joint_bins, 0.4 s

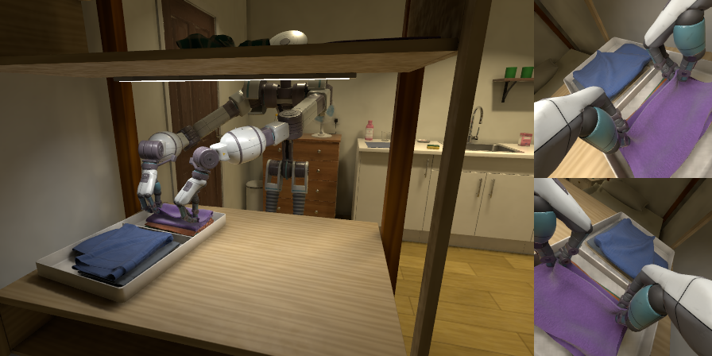R joints 57 40 -41 68 52 -73 15, 803 -400 909, -27 5 -96, 96 0 -27, 0, tips 22 46 154, 29 66 155, 5 60 154. L joints 83 -8 -91 34 78 -56 19, 833 -215 903, -28 4 -96, -86 44 27, 0, tips 21 -46 154, 31 -61 155, 6 -59 153. Torso joints 559. Base. Camera 1846 365 1383, -93 -25 -27, -25 97 0

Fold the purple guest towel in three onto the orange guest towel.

129 126 128 124 128 129 126 0 128 128 128 128 128 128 128 128 128 127 121 131 112 131 129 117 0 128 128 128 128 128 128 128 128 128 128 128 128 128
